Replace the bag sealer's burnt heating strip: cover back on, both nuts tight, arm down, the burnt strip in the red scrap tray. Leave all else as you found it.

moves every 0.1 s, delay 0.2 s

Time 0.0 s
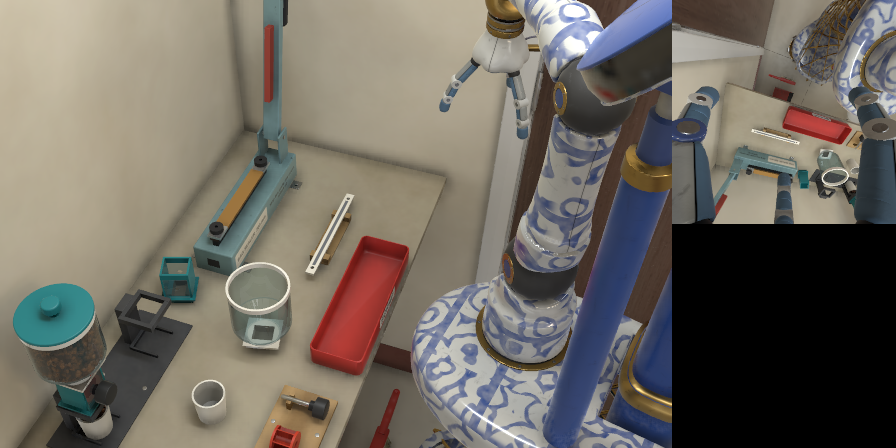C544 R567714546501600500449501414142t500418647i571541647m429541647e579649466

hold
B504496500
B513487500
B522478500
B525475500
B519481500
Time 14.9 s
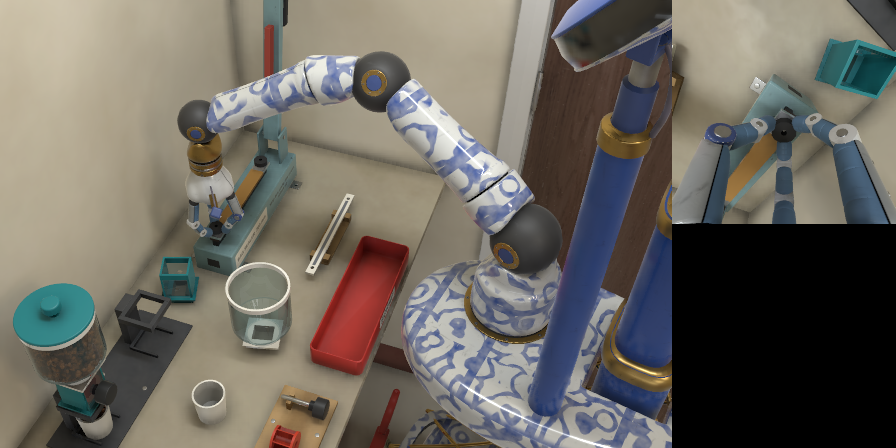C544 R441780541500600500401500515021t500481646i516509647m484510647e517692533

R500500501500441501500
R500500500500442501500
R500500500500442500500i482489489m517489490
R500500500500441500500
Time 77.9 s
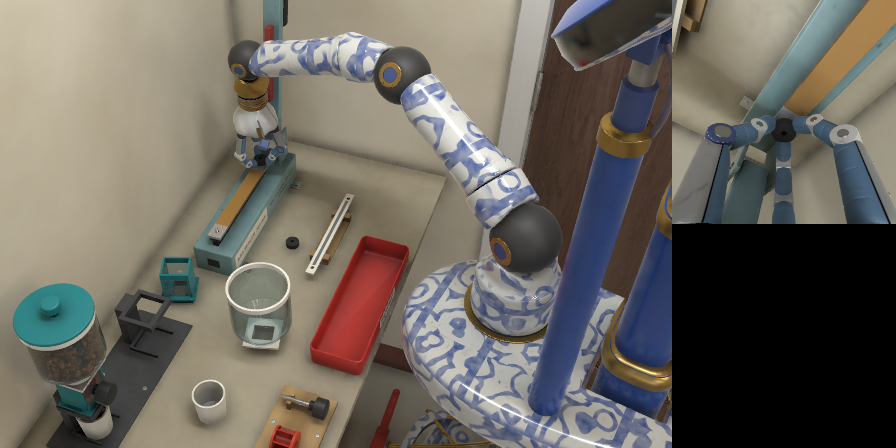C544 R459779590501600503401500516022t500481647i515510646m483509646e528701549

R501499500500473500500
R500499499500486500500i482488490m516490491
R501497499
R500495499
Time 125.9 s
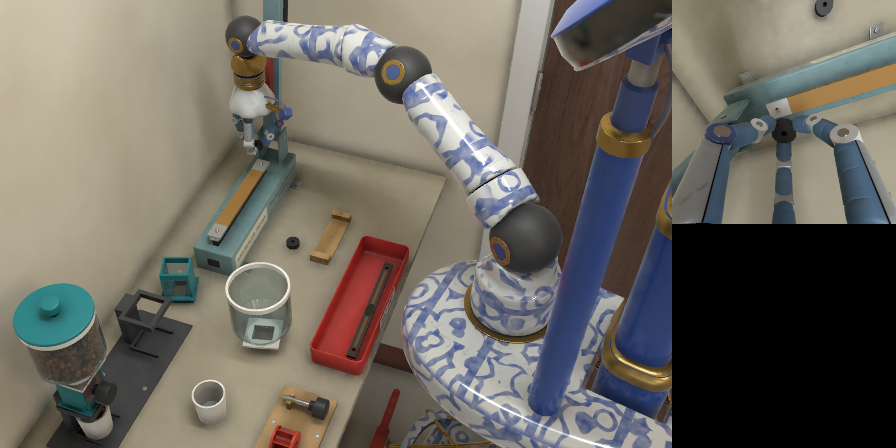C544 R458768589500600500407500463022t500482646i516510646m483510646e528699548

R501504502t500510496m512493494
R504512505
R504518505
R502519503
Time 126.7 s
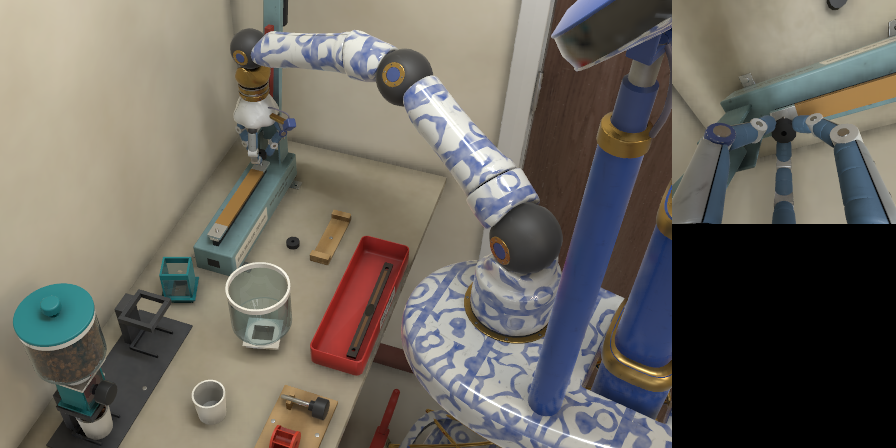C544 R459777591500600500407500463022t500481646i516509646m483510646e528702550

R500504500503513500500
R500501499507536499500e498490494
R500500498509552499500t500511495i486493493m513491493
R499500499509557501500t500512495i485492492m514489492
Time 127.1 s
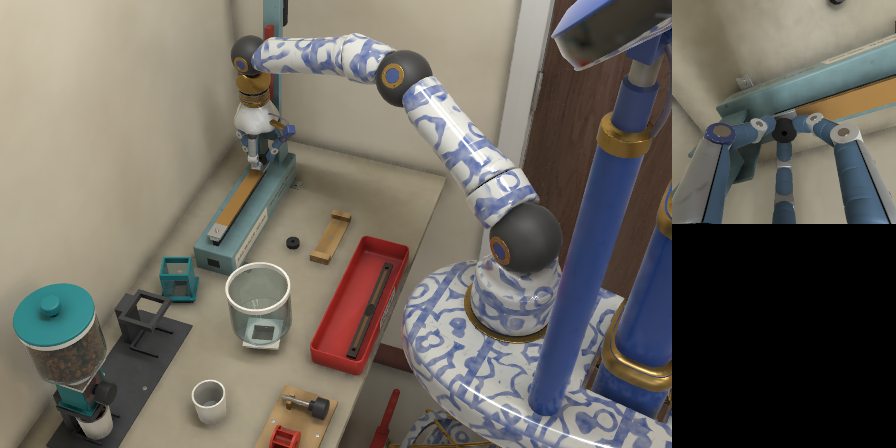C544 R459779590500600502405501470022t500481646i517509646m484510646e528702550

R500499499508557503500t500514493i483492491m516488490
R500500500506557505500
R500500500504557507500t500513494i484492492
R500499501503557508500e497496495
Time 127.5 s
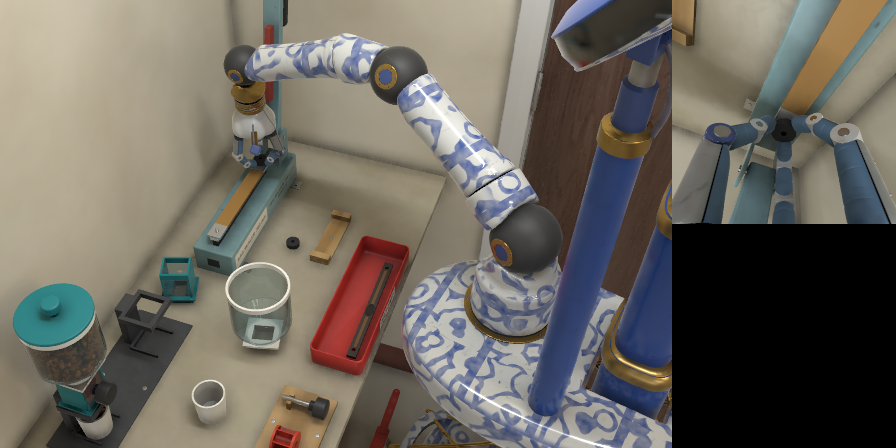C544 R459779590505599512413498549022t500482646i516509645m483510646e525697545

R500499501503557508500
R500500501503557507500
R500500501503557507500
R500500501503557507500
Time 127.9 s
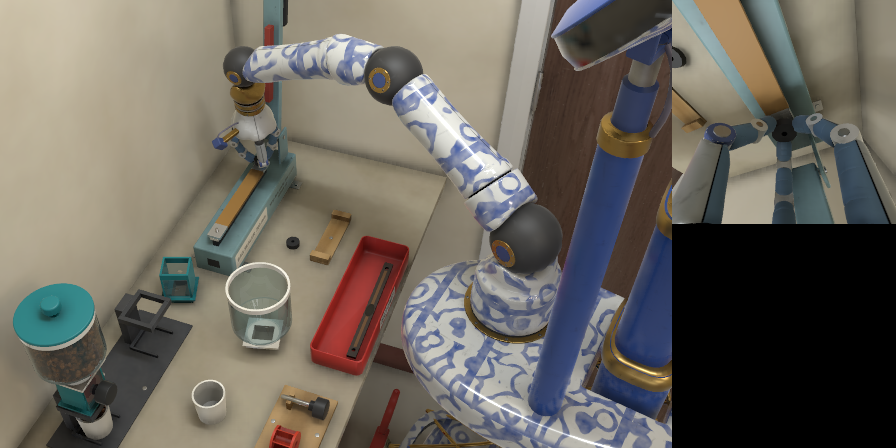C544 R459779590504599513481488597022t500482646i516510646m483510646e523695542

R500500501503557507500
R500500501504557507500e496498494
R501500501504557507500
R501500501503557507500
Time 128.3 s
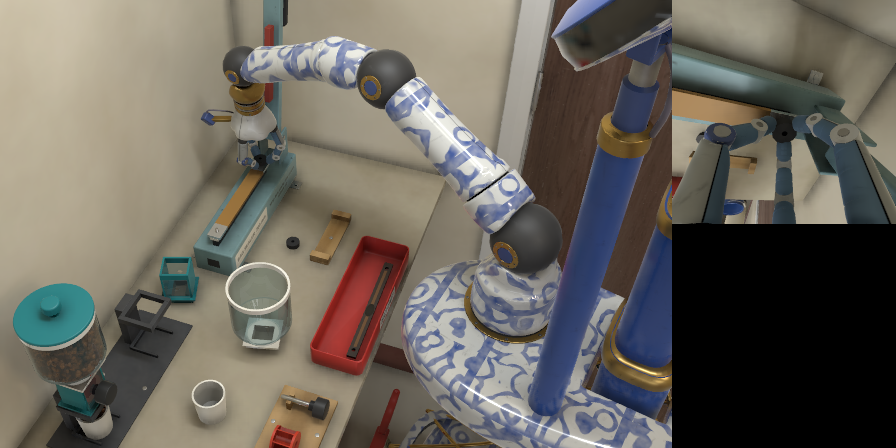C544 R459780590505599512563487577022t500482646i516510646m483510646e520694538

R500500500503544506500
R500500500502521503500
Ri483491490m516489491
hold
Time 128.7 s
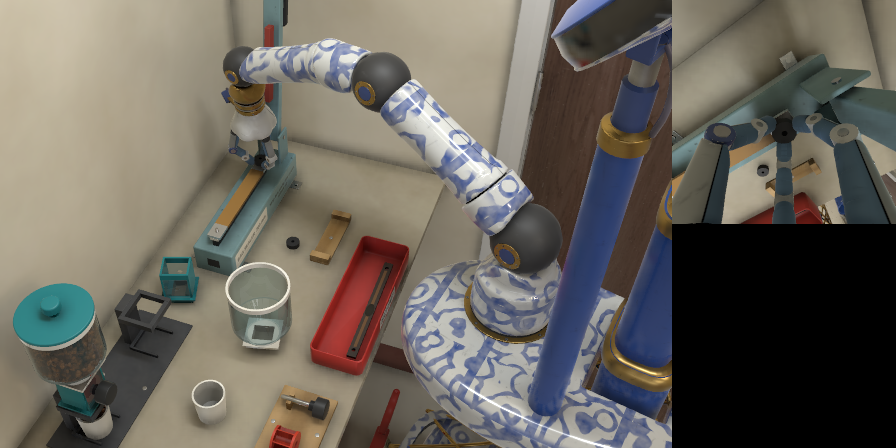C544 R459780590504599513599494509022t500482646i517510646m484510646e518694535

R500499501500500500500
hold
hold
Rt500507497i491495495m508494496
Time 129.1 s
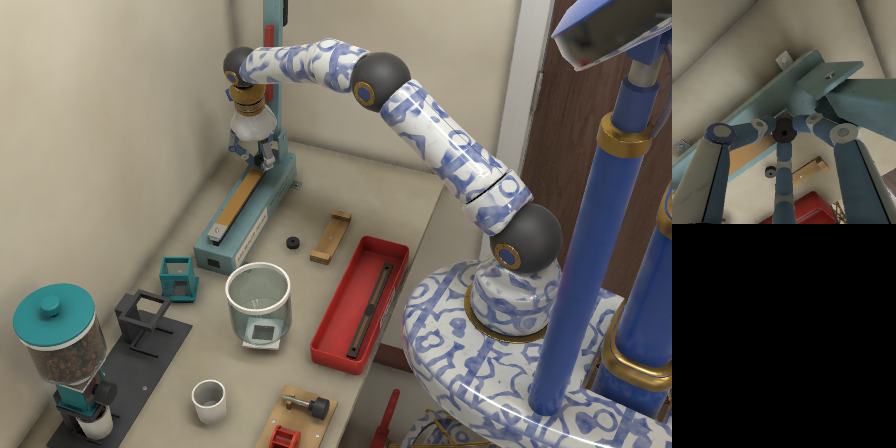C544 R459780590504599513600495504022t500482646i517509646m484510646e518694535

R500499500501499499500t500499500i500500501m501500500
R500495499500495499500i501501500m499500500
R499492498500488498500t500498500i501501500m499501500
R499491496499470496500t500498500i501501499m499501500
R499494495498453494500t500497500i503501500m498501500
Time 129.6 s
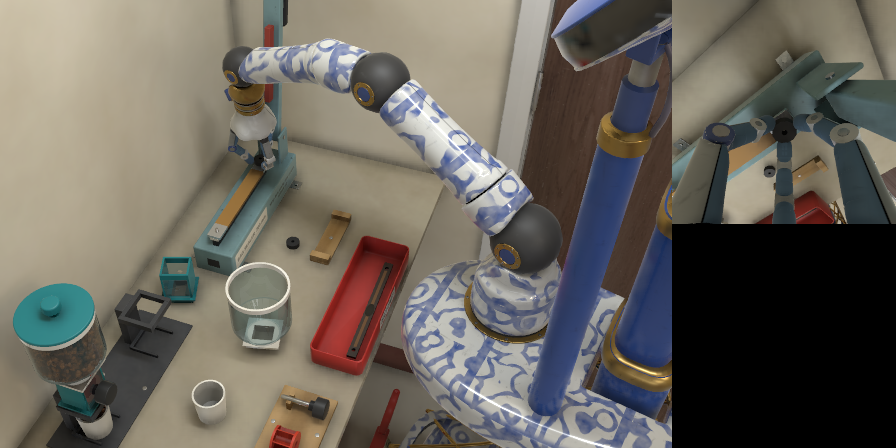C544 R459779590505599513600494507025t500480646i518510647m482511646e518693535

R500497497497446493500t500495500i505502500m496502500
R500499499497444493500i504502500m496502500
R500500500497444493500
R500500500497444493500e507504511
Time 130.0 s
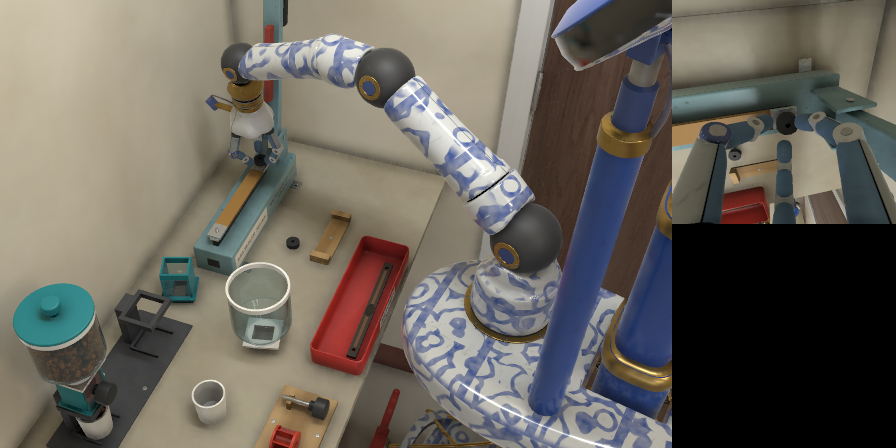C544 R459776589505599513576488563030t500477646i520511647m481512646e520692536

R500500500497444493500t500499500
R500500501497444493500
R500500500497444493500
R500500500497444493500
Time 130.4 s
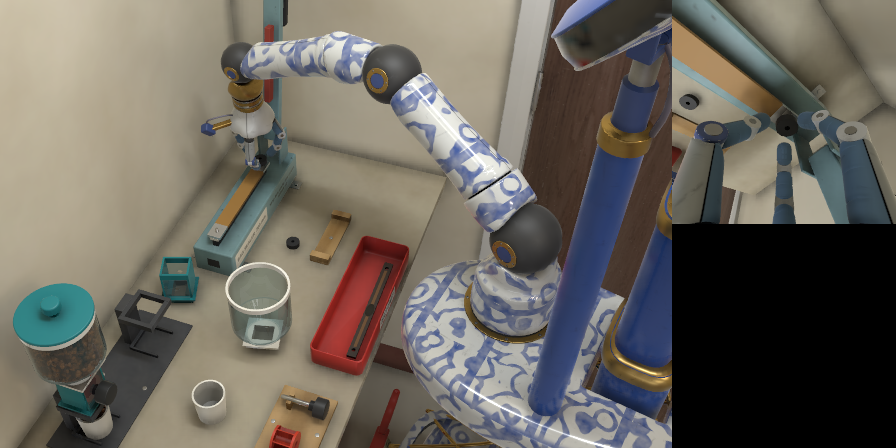C544 R458776589504599513501487599036t500474646i523513647m478513646e523693540

R501500500498444493500
R500500500498443493500e506504508
R500500499497443492500
R500500500497444492500
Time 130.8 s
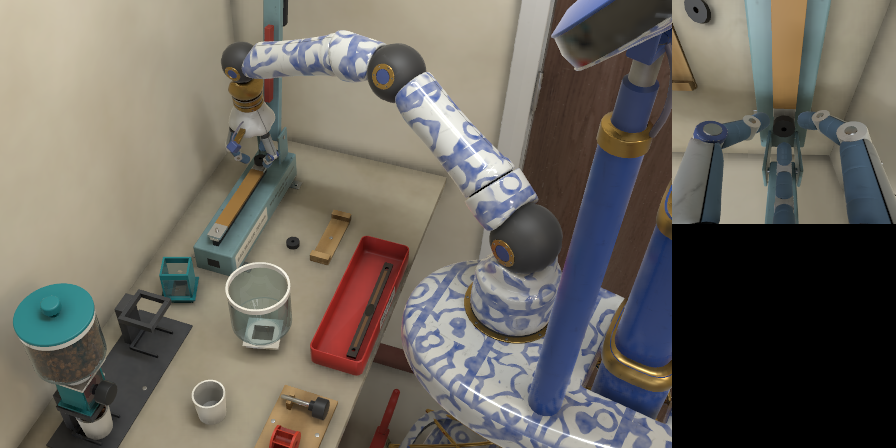C544 R459776589504599513425494566036t500474646i523513647m478513646e525694542

R500499500497444493500
R500500500497444493500
R500500500497444493500e505507508
R500500500497444493500
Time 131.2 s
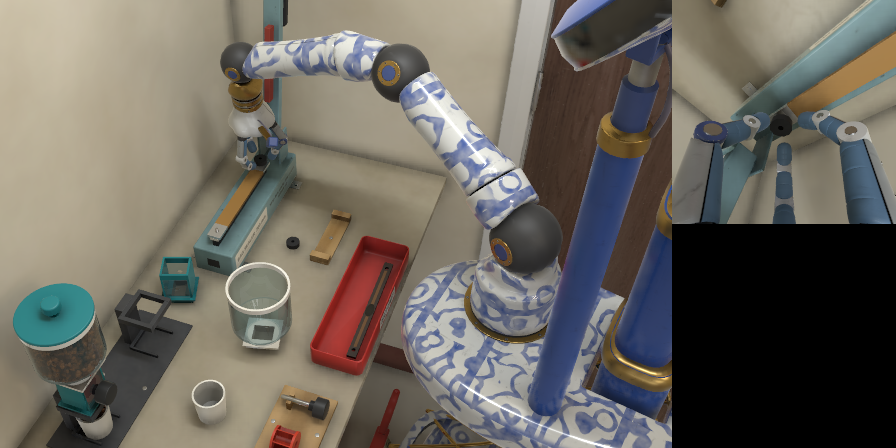C544 R458776589505599513401506487036t500474646i523513647m478513646e526696545

R501501502497444493500
R502503503498447494500
R501507503499462496500
R501509503499480497500
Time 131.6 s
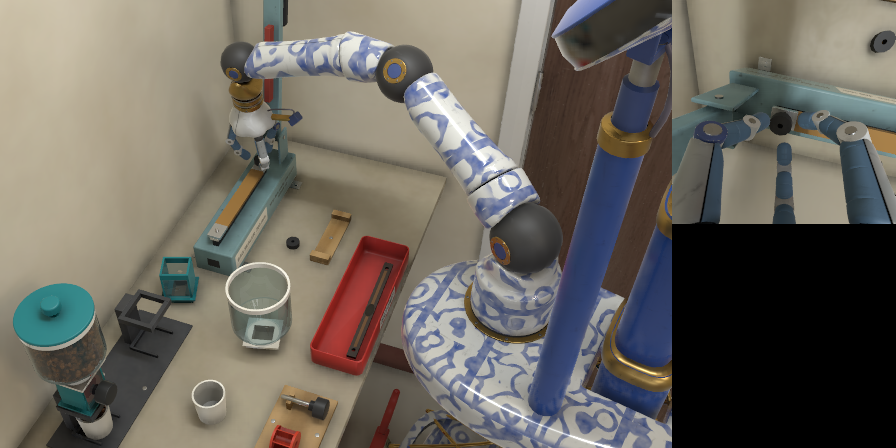C544 R459776589505599513445513417036t500474646i523513647m478513646e528699549

R501507502500492499500
R500502500500498500500
R501499500
hold
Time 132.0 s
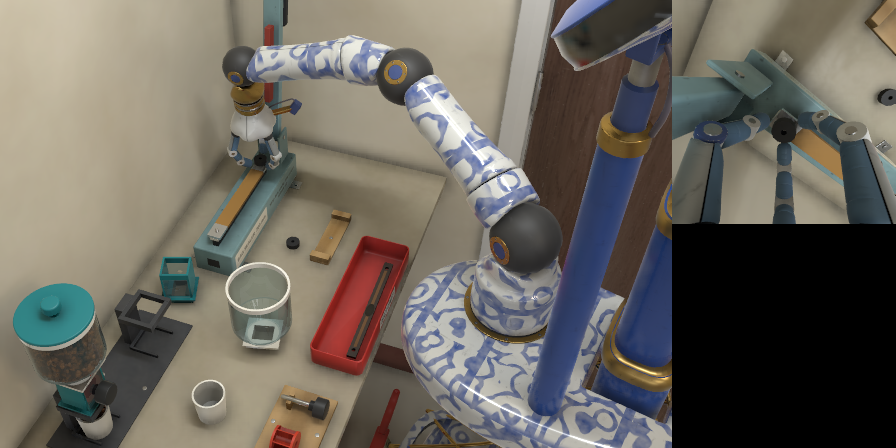C544 R459779590505599513481514403036t500474646i523513647m478513646e529701550

Rt500502500i497499500m501499500
Rt500504500i495498500m503498500
hold
Rt500504501i495497500m503498501
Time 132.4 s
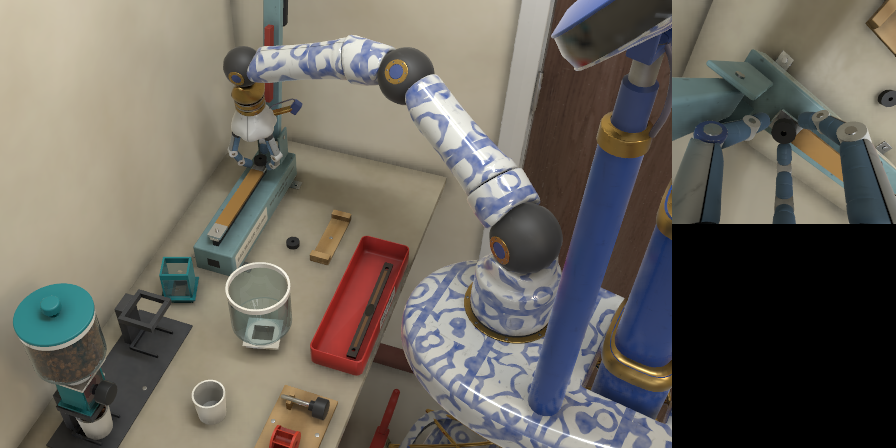C544 R459779590505599513481514403036t500474646i522513647m478513646e529701550

Rt500504501i496497500m504498501
Rt500504500i496497500m504498500
R500500500500504500500t500501499i499499499m501499499
R500500500501523503500t500506497i492495496m508495496
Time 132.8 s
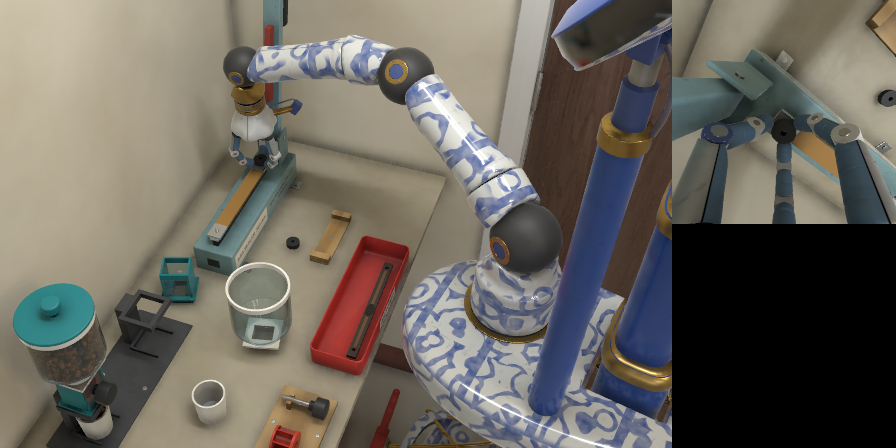C544 R459779590505599513481514403027t500479647i518510647m481511647e529701550

R500500500502542506500t500511495i485492492m514491492e499497499
R500500500503551506500t500515493i480490489m518489490
R500500500503553506500t500514494i481492490
R499499500503553507500
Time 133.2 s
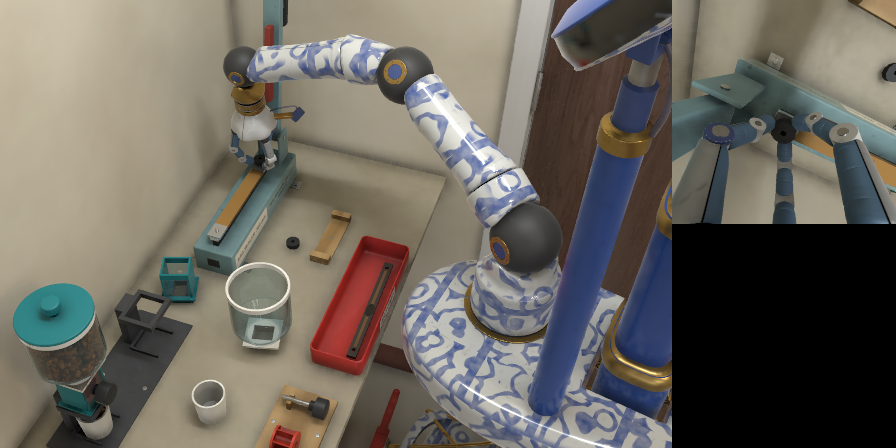C544 R459779590504599513450514415023t500480646i517508647m483511646e529700550

R500499501503553507500m516488491
R500499501503554507500e497497496
R500500501503554507500t500512494
R500500501503553507500
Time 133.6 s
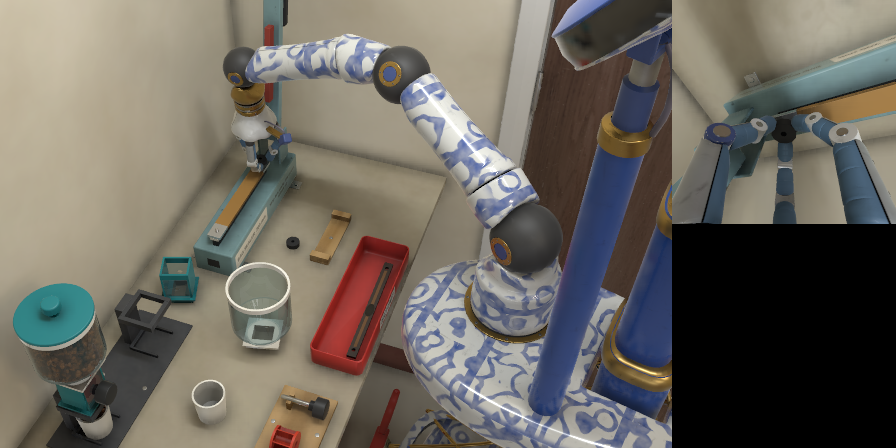C544 R459780590505599513403508477022t500482646i517508646m484511646e526698547

R500500501503553507500
R500500501503553507500i481493491m516487490
R500500501503553507500
R500500501503554507500
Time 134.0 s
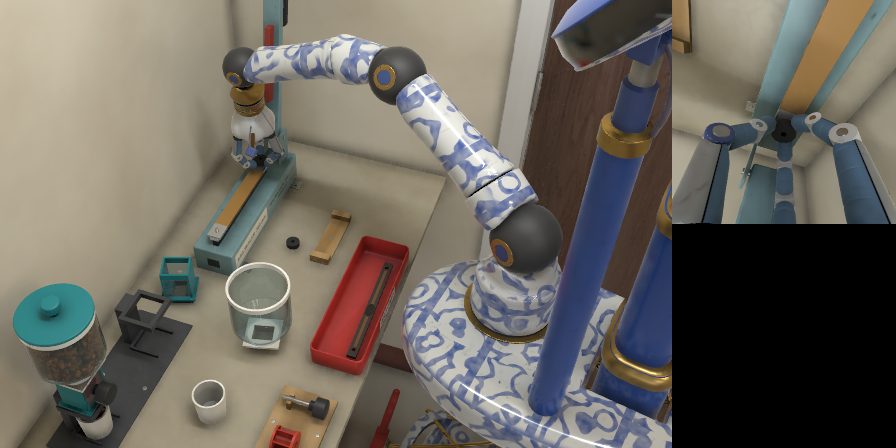C544 R459780590505599513416497555022t500482645i517508646m483511647e525697544

R501499501503553507500i480493490m517488489e497496495
R501499501503553507500
R501500501503553506500
R501500501503553506500
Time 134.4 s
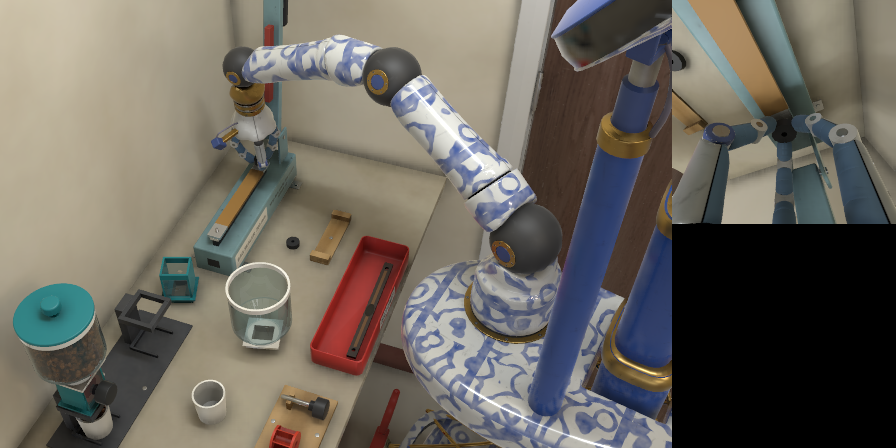C544 R459780590505599512482489598022t500482645i516509647m483511647e523695541

R501500501504553506500
R501500501504554507500t500510496i480492489m517487489e496497494
R501500501503554507500
R501500501503553507500
